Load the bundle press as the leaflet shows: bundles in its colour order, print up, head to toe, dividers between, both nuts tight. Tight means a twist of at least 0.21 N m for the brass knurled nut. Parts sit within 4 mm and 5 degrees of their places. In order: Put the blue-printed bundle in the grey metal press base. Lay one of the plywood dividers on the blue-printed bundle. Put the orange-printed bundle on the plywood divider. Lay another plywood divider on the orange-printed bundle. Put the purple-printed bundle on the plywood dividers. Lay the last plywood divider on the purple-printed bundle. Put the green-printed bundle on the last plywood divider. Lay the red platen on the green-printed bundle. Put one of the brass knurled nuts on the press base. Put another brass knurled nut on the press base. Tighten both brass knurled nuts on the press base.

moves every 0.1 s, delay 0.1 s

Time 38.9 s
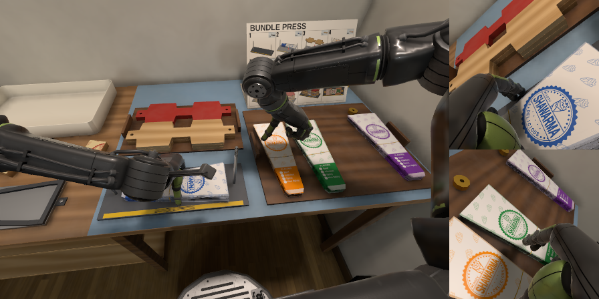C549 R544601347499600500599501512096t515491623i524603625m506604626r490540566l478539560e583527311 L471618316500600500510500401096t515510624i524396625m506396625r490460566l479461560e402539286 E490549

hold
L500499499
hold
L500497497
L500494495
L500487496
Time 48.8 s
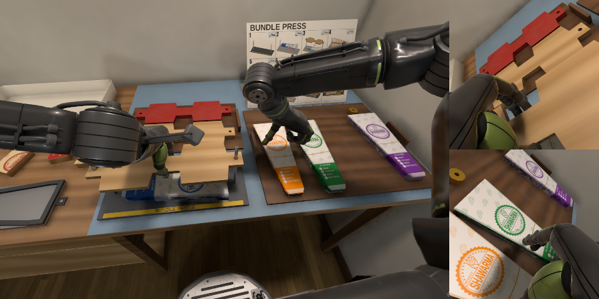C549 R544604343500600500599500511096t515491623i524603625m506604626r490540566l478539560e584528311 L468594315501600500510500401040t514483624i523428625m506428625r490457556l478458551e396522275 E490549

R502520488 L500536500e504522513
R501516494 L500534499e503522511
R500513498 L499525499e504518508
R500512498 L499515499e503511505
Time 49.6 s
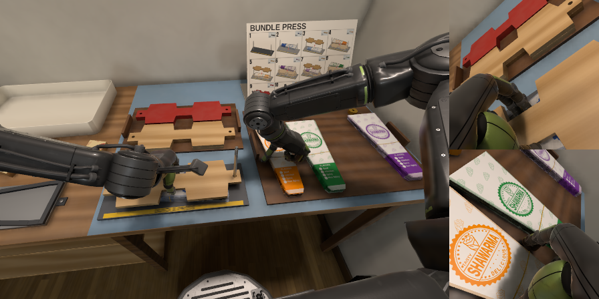C549 R545617339500600499599500511096t515491623i524603625m506604626r490540566l478539560e583535314 L468613315501600500510500401040t515483625i523428625m506428625r490457556l478458551e399534282 E490549

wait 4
R499499499
hold
hold
hold
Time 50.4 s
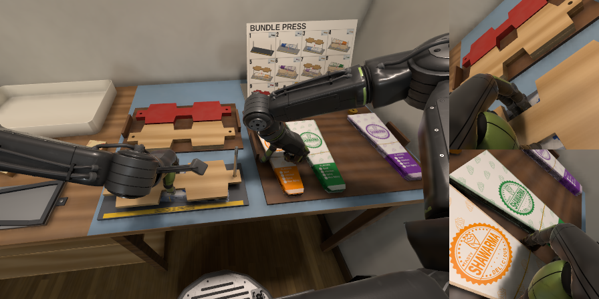C549 R545618339500600499599500511096t515491623i524603625m506604626r490540566l478539560e583535314 L468613315501600500510500401040t515483625i523428625m506428625r490457556l478458551e399534282 E490549

Rt500506501i500496500m500496500 L500499499t502482497i500508498m500509497
Lt501500500i500501500m500501500
Ri500496500m500496500 L500498499t500502500i500498500m500498500
Rt500498500i500496500m500496500 Lt500504500i499496500m500496500
Ri500495500m500496500 Lt500508500i500489500m500489500r500501502l500501501
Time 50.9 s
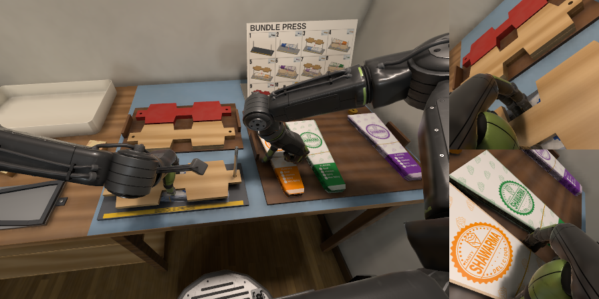C549 R545617339500600499599500511089t515495624i524598625m506600626r490540566l478539560e583535314 L468612314501600500510500401044t515486625i523427626m506427625r490457556l478458551e399534282 E490549

Ri500501500m500496500 Lt500507499i500490500m500490500r501504504l501503503
Rt500498500i500502500m500495500 Lt500503500m500493500r500501505l500502504
Rm500495500 Lt500499500i500498500m500498500r500501503l501501506
Rm500495500 Lr500500506l501500505
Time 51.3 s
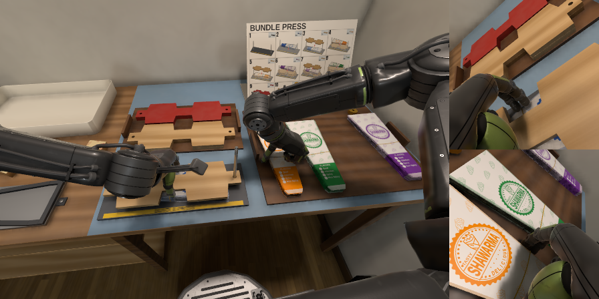C549 R545618339500600499599500511089t515492624i524598625m506594625r490540566l478539560e583535314 L468612315501600500510500401060t515492624i523416626m506416625r490459560l478460555e399534282 E490549

Rm500495500 Lt500498500
Rm500500499 Lr500500504l500500502
Rt500512503i500494501m500495500r500500499l501501499 Lr500500502
Rt500525503i499488501m500490499r500500497l501500497 L500495499
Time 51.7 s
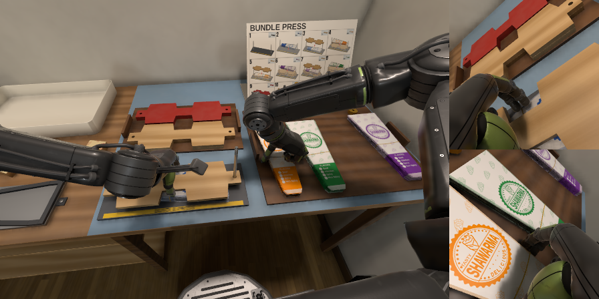C549 R545618339500600499599500511086t515493625i524597626m506591625r490540566l478539560e583535314 L468612315501600500510500401059t515490624i523416626m506416625r490460565l478460559e399534282 E490549

R499498500t501535502i499483501m500484498l501500497 L499488500
R499492499m500484498r500500497l501500497 L496477507
R499483499t501527500i499485501m500481498r500500497l501500497 L493468516
R496470498500498500500i499484500m500481497r500500497 L488465528
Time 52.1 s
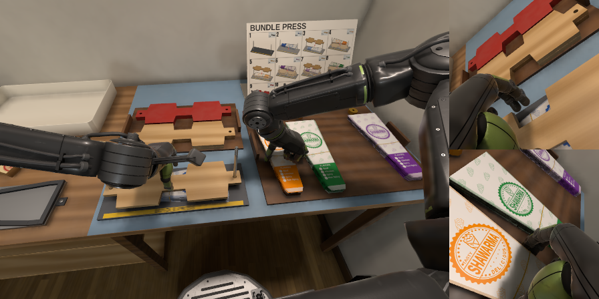C549 R545616339500600499599500511075t515502626i523593626m506590625r490540563l479539556e583534314 L467606317501600500510500401058t515490624i523416626m506416625r490460566l478460559e397531280 E490549

R491460497500495500500r500500497l500500498 L485466537e494484487
R485454494500491500500i500486500m500483497r500500497l500500498 L482469542e497487491
R479451492500487500500t500528500l500500498e490466491 L482471543500501500500e499492495
R473452490500484500500e484461489 L482472543e502495499
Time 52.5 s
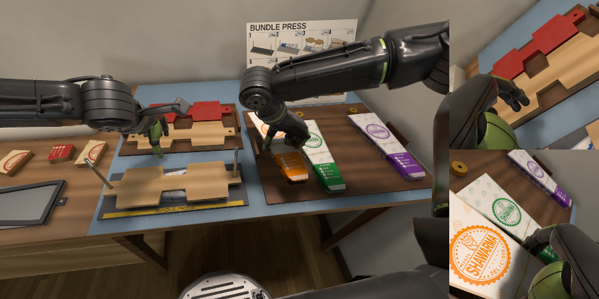C549 R540598337500600499598500521075t515500626i523591626m506589625r490540559l479539554e583526311 L460592334501600499510499401058t515490624i523416626m506416625r490460566l478460559e395524275 E490549

R470454489500482500500r500501498l500501499e481461487 L482472543501501501500
R469455489500481500500e482463485 L482471543
R469457489500481500500e484471486 L482471543
R469464489500482500500m499484498r500501499l500501499e487484492 L483472543
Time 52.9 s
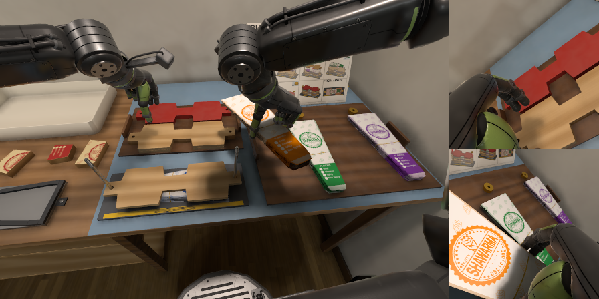C549 R525576332501600499587500550075t515500626i524591626m507589625r490540557l479540552e575506304 L451578356500600499509499400058t515490624i523416626m506416625r490460566l478460559e398522277 E490549

R470470489500482501500e489491497 L484474540
R470479489500481501500 L487479532501501500500
R470487489500481500500r499502499l500501499 L491485522
R469494488500481500500 L495492510
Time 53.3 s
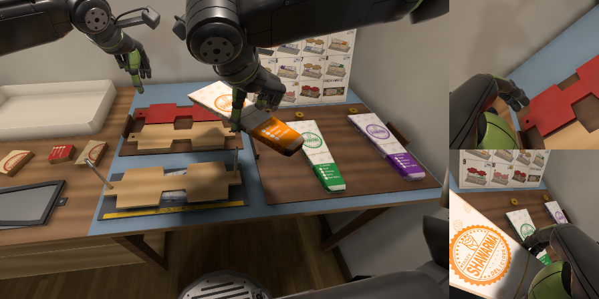C549 R513568328501600499572500570075t515501626i524591626m506589625r490541557l478541551e571504303 L446570370500600499508499400058t515490624i523416626m506416625r490460566l478460559e403522280 E490549

R469497489500481501500
R469498489500481501500
R470499489500482500500 L500499499
R470499489500482500500
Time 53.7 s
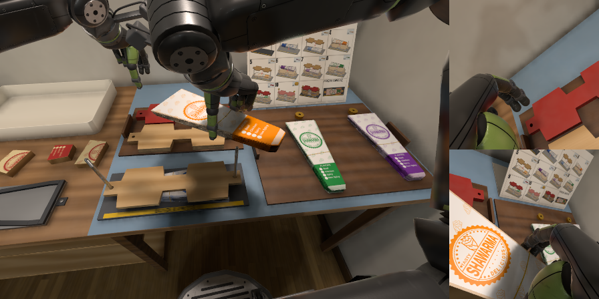C549 R498567323502600499546500589075t515501626i524591626m506589625r490543556l478542551e561503304 L445569371500600500508500400058t515490624i523416626m506416625r490460566l478460559e404522282 E490549

R469499489500481501500e484499500
R470499489501481501500
R470498488501481501500
R470500489500481500500
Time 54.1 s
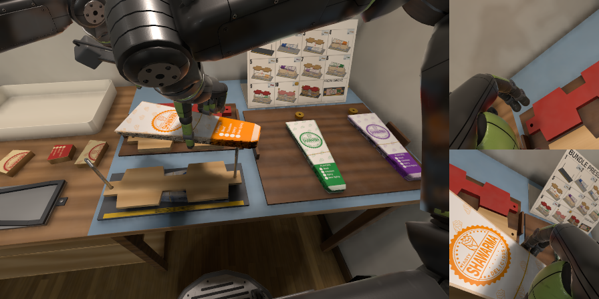C549 R486567319502600500522500597075t515501626i524591626m506589625r490543556l478542551e556502304 L445569371500600500508500400058t515490624i523416626m506416625r490460566l478460559e404522282 E490549

R471503490500482500500
R473517490500484501500
R477532491500486501500
R487544495500491500500e484519510
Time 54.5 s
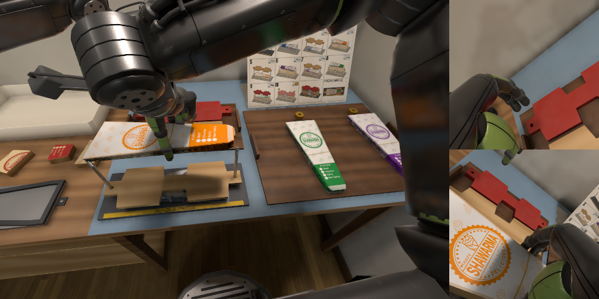C549 R473572315502600499496501600075t515501626i524591626m506589625r490543556l478542551e549505306 L445569371500600500508500400058t515490624i523416626m506416625r490460566l478460559e404522282 E490549

R496550498e486521511
R500552499500499501500e486525512
R502550499e487525511
R502540499e489521508
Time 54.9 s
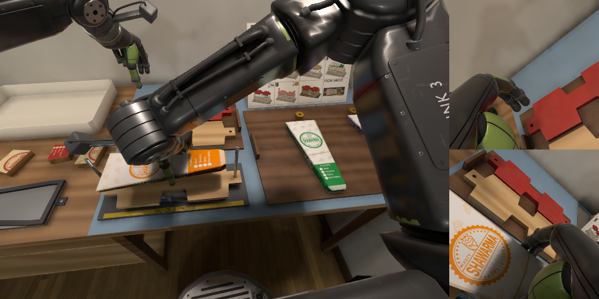C549 R471597314502600499490501599075t515501626i524591626m506589625r490543556l478542551e540517311 L445569371500600500508500400058t515490624i523416626m506416625r490460566l478460559e405522282 E490549

R502527499e492515505
R501513499
hold
hold
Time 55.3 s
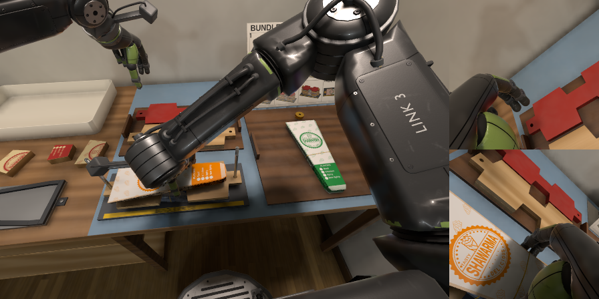C549 R471605313502600499490501599075t515501626i524591626m506589625r490543556l478542551e538521313 L445569371500600500508500400058t515490624i523416626m506416625r490460566l478460559e405522282 E490549

hold
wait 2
R502498500 L503498500
hold
R502499500
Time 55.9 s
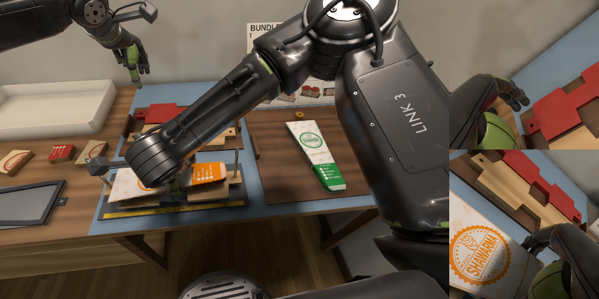C549 R471605314502600499490501600075t515501626i524591626m506589625r490543556l478542551e538521313 L445569372500600500508500400058t515490624i523416626m506416625r490460566l478460559e405522282 E490549

hold
hold
R501504501500500502500
R502509502500499504500
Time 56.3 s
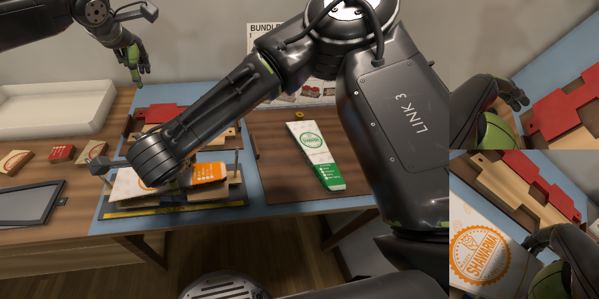C549 R471605314501600499490501599075t515501626i524591626m506589625r490543556l478542551e538521313 L445569372500600500508500400058t515490624i523416626m506416625r490460566l478460559e405522282 E490549

R502510502 L501499499
R502507501501499502500t501527500i499487501m500484498
R501504499
hold
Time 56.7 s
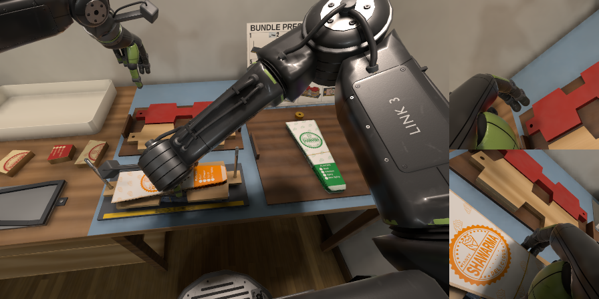C549 R471609315497600500489500599075t515501626i523592626m506589625r490543556l478542551e539524314 L445569372500600500508500400058t515490624i523416626m506416625r490460566l478460559e405522282 E490549

hold
hold
R501498498
R501498497
hold
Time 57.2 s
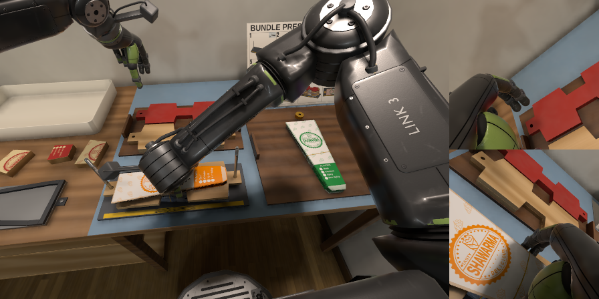C549 R471609314497600500489500599075t515501626i523592626m506589625r490543556l478542551e539524314 L445569372500600500508500400058t515490624i523416626m506416625r490460566l478460559e405522282 E490549

R501499499
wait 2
Rt500513501i500493500m500492499
Rt500501500i500500501m500499500
Rt500498500i500502500m500502500
Rt500497500i500503501m500504500
R501500499t500494499i500507499m500514500r500499502l500499501
Rt500492498i500509499m500516500r500497503l501497503
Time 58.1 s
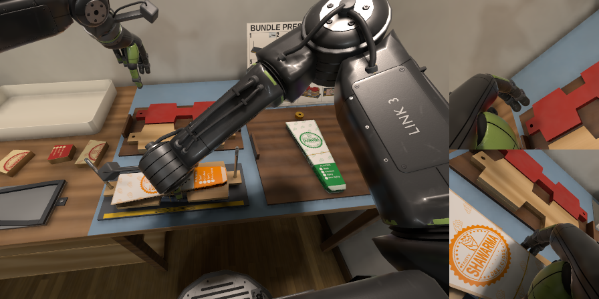C549 R471609314497600500489500599083t515496625i524595627m506593625r490543556l478542551e539525314 L445569372500600500508500400058t515490624i523416626m506416625r490460566l478460559e405522282 E490549

Rt500491497m500511499r500498506l500499504
Rt500496499i500504499m500502500r500499504l501499503
Rl501500506
Rr500500502
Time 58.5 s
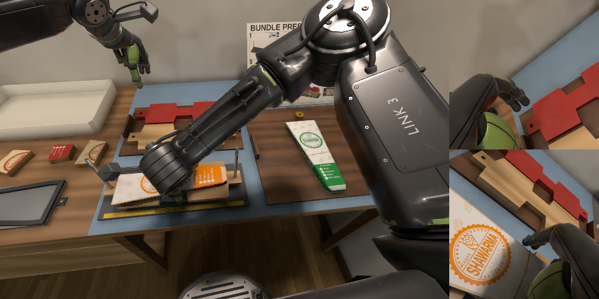C549 R471609314497600500489500599096t515488623i523602625m506606625r490540561l478540554e539525314 L445569372500600500508500400058t515490624i523416626m506416625r490460566l478460559e405522282 E490549

Rr500500502
Rr500500502
Rr500500502
R501497499r500500502
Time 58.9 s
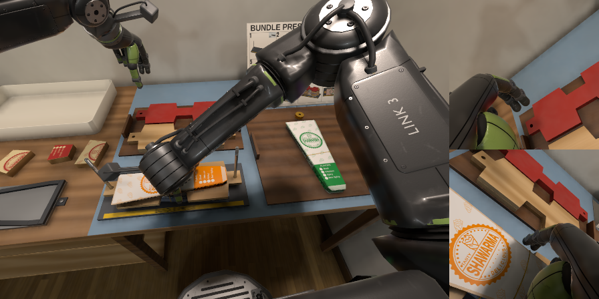C549 R471609314497600500489500599096t515489623i524604625m506605626r490540564l479539559e539525314 L445569372500600500508500400058t515490624i523416626m506416625r490460566l478460559e405522282 E490549

R501493499r500500502
R501489500
R501485500
R505478500
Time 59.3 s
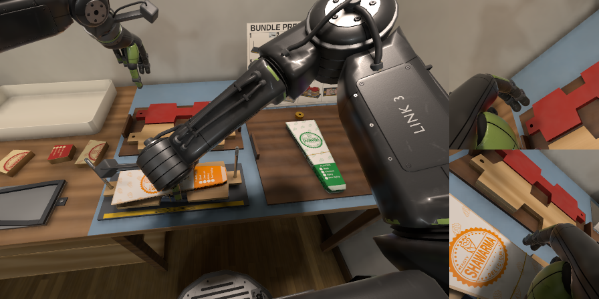C549 R472606314497600500489500599096t515489623i524604625m506605626r490540566l479539559e540523314 L445569372500600500508500400058t515490624i523416626m506416625r490460566l478460559e405522282 E490549

R511469501500502500500e517480494
R521465504499506500500e525477492 L504503498
R531464507499509500500 L509511496
R538465509500510500500 L516522494
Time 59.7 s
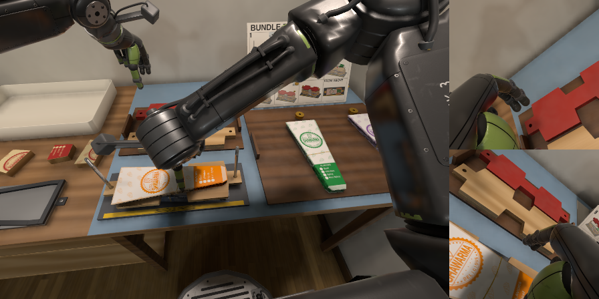C549 R480591317497600500496500600096t515489623i524604625m506605626r490540566l479539559e552513311 L447571371500600500508500400058t515490624i523416626m506416625r490460566l478460559e405523282 E490549

R541467510500511500500 L523533492
R542469510500511500500 L527541490e507510509
R543471510500512499500 L528543489e510510511
R545475510500512499500 L527543489
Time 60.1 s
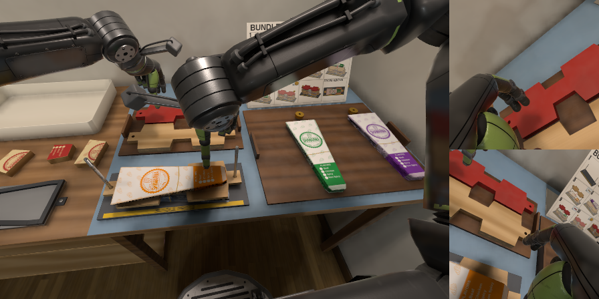C549 R498578322497600501514500599096t515489623i524604625m506605626r490540566l479539559e570508306 L457588367500600500508500400058t515490624i523416626m506416625r490460566l478460559e407527286 E490549

R547481511499513499500 L525543490
R549489512499514499500e539501485 L520539492
R549495513500514499500e538504485 L512529495
R550500512500514499500e537510487 L505517497
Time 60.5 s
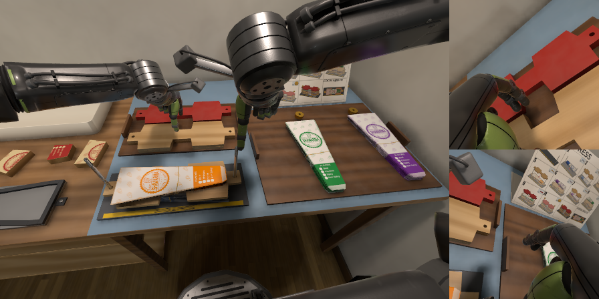C549 R516572327498600500531501595096t515489623i524604625m506605626r490540566l479539559e583507301 L465604364500600500508500400058t515490624i523416626m506416625r490460566l478460559e410533289 E490549

R550504512500514499500e536514487 L501507499
R549506512500514499500e533516487
R549508512500514499500e532518486
R549510512500514499500e530518485
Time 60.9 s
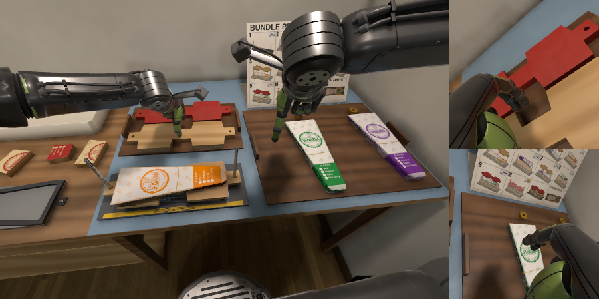C549 R538574333499600500550501586096t515489623i524604625m506605626r490540566l479539559e599513295 L466607364500600500508500400058t515490624i523416626m506416625r490460566l478460559e411535290 E490549

R549510512500514499500e528519484
R548510512500514499500e527520484
R548511512500513500500e523520484
R548511512500514499500
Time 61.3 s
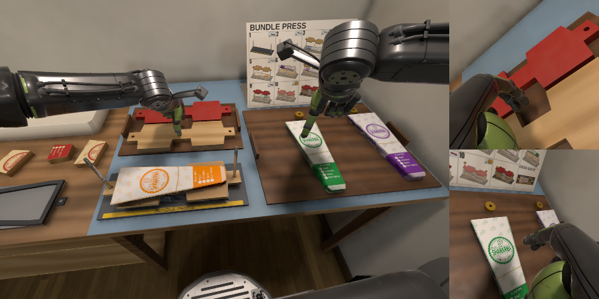C549 R560579339499600500567501574096t515489623i524604625m506605626r490540566l479539559e612522288 L466607364500600500508500400058t515490624i523416626m506416625r490460566l478460559e411535290 E490549

R548510512501514499500
R548510512501514499500
R549510512500514499500
R549510512500514499500
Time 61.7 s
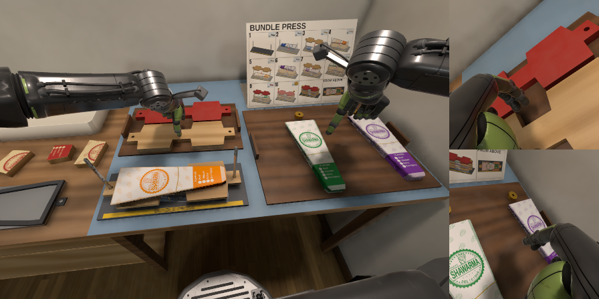C549 R584585345499600500583501556096t515489623i524604625m506605626r490540566l479539559e622533280 L466607364500600500508500400058t515490624i523416626m506416625r490460566l478460559e411535290 E490549

R549510512500513499500
R548510512500513499500
R548510512500514499500
R548509512501514499500
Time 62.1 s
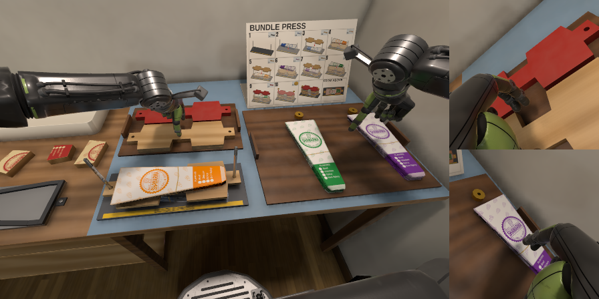C549 R603590350500600499592501540096t515489623i524604625m506605626r490540566l479539559e624538277 L466607364500600500508500400058t515490624i523416626m506416625r490460566l478460559e411535290 E490549

R549509512501514499500
R548511512500514499500
R545513512500513500500e497508508
R536515509501510500500e497508508
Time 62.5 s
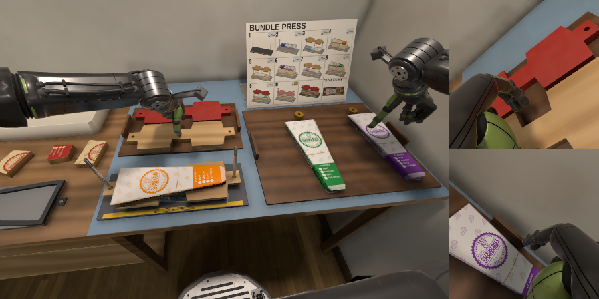C549 R627596357499600499598501518096t515489623i524604625m506605626r490540566l479539559e624541278 L466607364500600500508500400058t515490624i523416626m506416625r490460566l478460559e410535290 E490549

R523516505501507499500e497506507
R510511503
R502504501
hold
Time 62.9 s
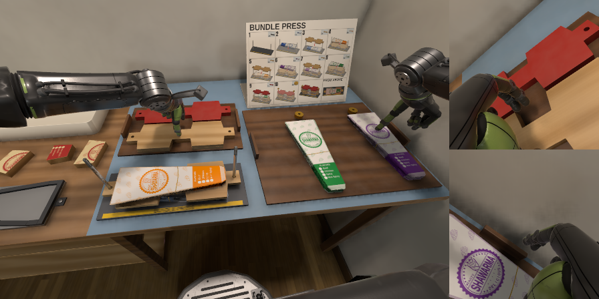C549 R634601359500600500599500512096t515489623i524604625m506605626r490540566l479539559e623543280 L465607364500600500508500400058t515490624i523416626m506416625r490460566l478460559e410535290 E490549

R499498499
hold
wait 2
R497498498 L498499498
hold
